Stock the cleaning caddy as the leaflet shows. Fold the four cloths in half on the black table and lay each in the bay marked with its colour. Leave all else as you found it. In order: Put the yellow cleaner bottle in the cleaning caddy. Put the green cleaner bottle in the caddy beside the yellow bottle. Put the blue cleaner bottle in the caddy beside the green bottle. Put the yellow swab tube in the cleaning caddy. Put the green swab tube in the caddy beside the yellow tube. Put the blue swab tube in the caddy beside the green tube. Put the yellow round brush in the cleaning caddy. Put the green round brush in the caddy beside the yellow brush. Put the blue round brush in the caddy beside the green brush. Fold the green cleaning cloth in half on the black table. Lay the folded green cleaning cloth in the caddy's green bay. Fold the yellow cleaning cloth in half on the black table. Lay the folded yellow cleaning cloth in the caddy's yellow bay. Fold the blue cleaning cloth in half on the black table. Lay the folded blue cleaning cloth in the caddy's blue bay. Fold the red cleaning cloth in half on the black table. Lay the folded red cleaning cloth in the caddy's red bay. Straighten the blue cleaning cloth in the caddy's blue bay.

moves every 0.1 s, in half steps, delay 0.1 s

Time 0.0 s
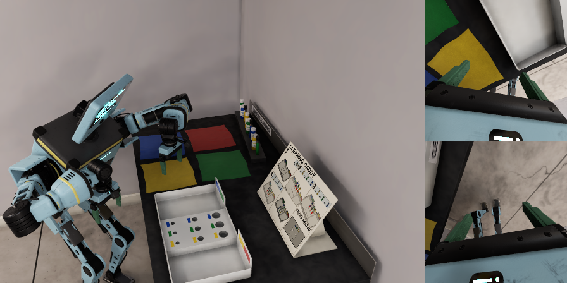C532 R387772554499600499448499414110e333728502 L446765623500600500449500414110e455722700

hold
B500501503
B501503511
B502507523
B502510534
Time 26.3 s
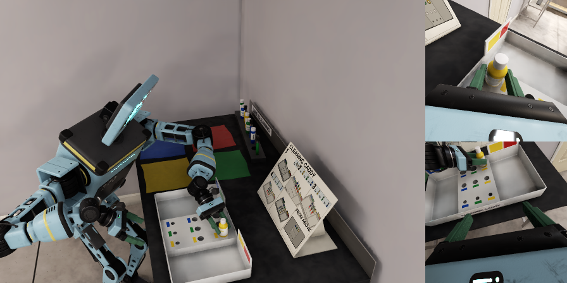C532 R427768522575564513517500401110e313745495 L503787542549549428417500444046e482745658

hold
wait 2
L498496504
L494490508
L490482514
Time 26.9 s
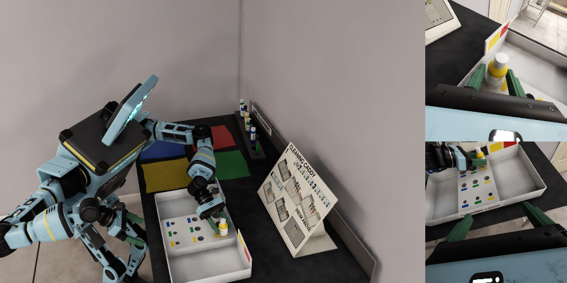C532 R427768522575564513517500401110e313745495 L503787543549549428417500443046e482745658

L486476520
L482464526
L478454534
L472446540
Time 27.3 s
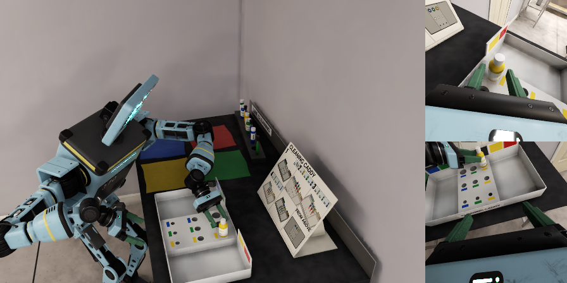C532 R427768522575564513517500401110e313745495 L500780548549549428417500444046e483741662

L470442548500498502500
L472450560502496502500
L476466572502494502500
L481482586502490502500
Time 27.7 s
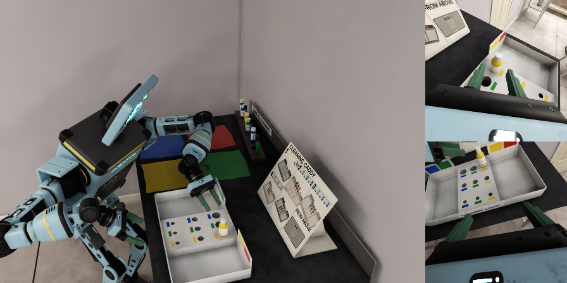C532 R427768522576564513517500401110e313745495 L493769560550550430419500442046e484734672

L483494594504488502500
L483498598504488504500
L483498600504486504500e494484572
L485500602504486504500
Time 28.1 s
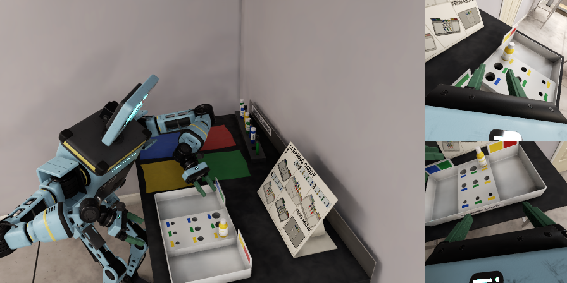C532 R427768522576564513517500401110e313745495 L489767580555552435424499435046e484731687

L485502602504486504500
L485502602506486504500
L485500600506486504500
L491502594504486502500
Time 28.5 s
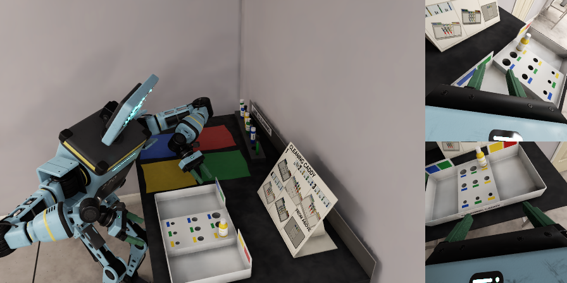C532 R427768522575564513517500401110e313745495 L485767603560556443431500428046e481730704

L498502560502490502500
hold
hold
hold
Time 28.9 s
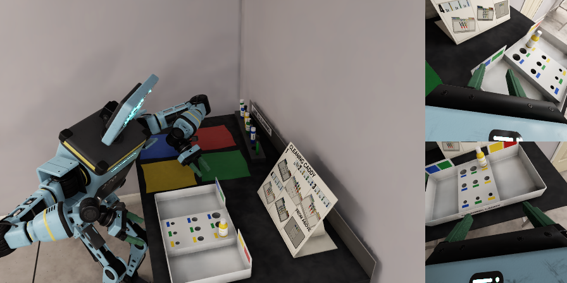C532 R427768522575564513517500401110e313745495 L484767613562557447435500424046e478731715

hold
L508506496500500500497
L514512490500500500497
L512510490
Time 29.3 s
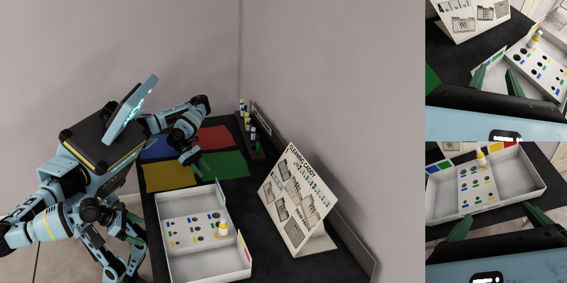C532 R427767522576564513517500401110e313745495 L486768612562557447435500424043e478731714

hold
hold
hold
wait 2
L508498512500498500500e492492512
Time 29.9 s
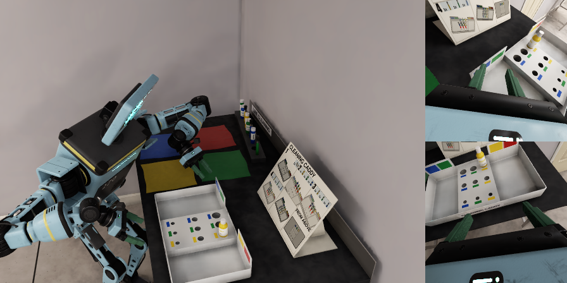C532 R427768522575564513517500401110e313745495 L487768611562557447435500424043e479732713

L520498526500494500500e488498526
L534496548500488500500e482510548
L548496566500484500500e472512560
L554498576500482500500
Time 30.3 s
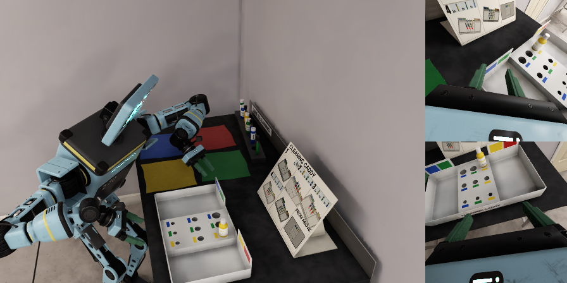C532 R427767522576564513517500401110e313745495 L491768617565557450439500421043e476732719

L558496580500480500500
L560494582500478500500
L560496582502478500500
L560496582502480500500
